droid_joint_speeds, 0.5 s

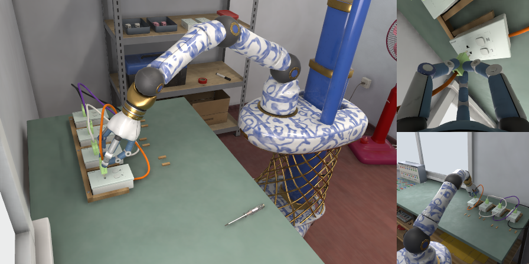R joints -3 55 30 58 -44 46 -81, 764 187 98, 51 2 -86, -45 86 -25, 11, tips 0 -15 146, 7 4 143, -14 10 147. Torso joints 429. Base. Camera 861 966 686, -36 -76 -54, -92 40 5

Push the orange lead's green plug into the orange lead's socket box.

[0.00, 0.02, 0.00, -0.01, 0.01, 0.01, -0.01, 1.00, 0.000, 0.000, 0.000, 0.000, 0.000, 0.000, 0.000, 0.000, 0.000, 0.000, 0.000, 0.000, 0.000]
